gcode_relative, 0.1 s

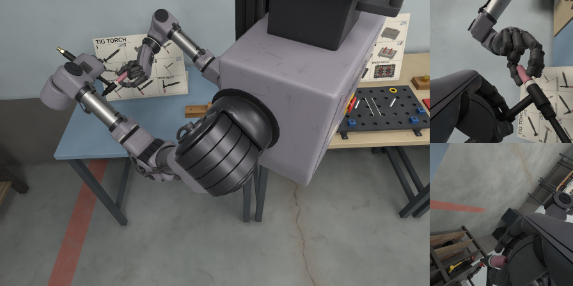R 622 -27 1215, 59 78 -18, -77 48 -42, 25, tips 15 26 124, 22 67 126, 5 67 126, -11 40 66, -27 37 59. L 678 30 1250, 70 -37 -61, 17 92 -36, 14, tips 16 -31 124, 22 -61 126, 5 -60 125, -12 -59 122, -30 -55 109. Base. Camera -118 420 1803, 40 -49 -78, -83 -56 -7

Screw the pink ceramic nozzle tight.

T1 G91 G1 X0.0 Y0.0 Z0.0 A0.0 B0.0 C0.0 S23.3
T1 M100 (thumb) -0.1 1.5 0.0
T1 M100 (index) 0.1 -2.0 0.0
T1 M100 (middle) 0.0 -2.9 0.0
T2 G91 G1 X0.0 Y0.0 Z0.0 A0.0 B0.0 C0.0 S0.0
T2 M100 (ring) 0.0 -0.9 -0.3
